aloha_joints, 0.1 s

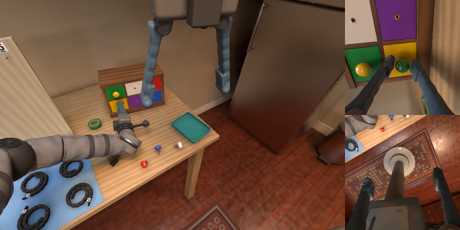R joints 127 33 -81 114 -94 127 -139, 327 -94 1255, 0 0 -100, 5 -100 0, 124. L joints 71 14 -116 74 13 -89 -135, 757 97 871, 98 15 -12, -15 22 -96, 34. Camera 100 -18 1430, 70 -16 -70, -22 -98 0
[1.247, 0.245, -2.021, 1.290, 0.223, -1.549, -2.358, 0.28, 2.222, 0.576, -1.412, 1.995, -1.634, 2.219, -2.435, 1.00]

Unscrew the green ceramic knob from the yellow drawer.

[1.247, 0.247, -2.019, 1.293, 0.221, -1.549, -2.354, 0.16, 2.223, 0.576, -1.411, 1.996, -1.633, 2.219, -2.434, 1.00]
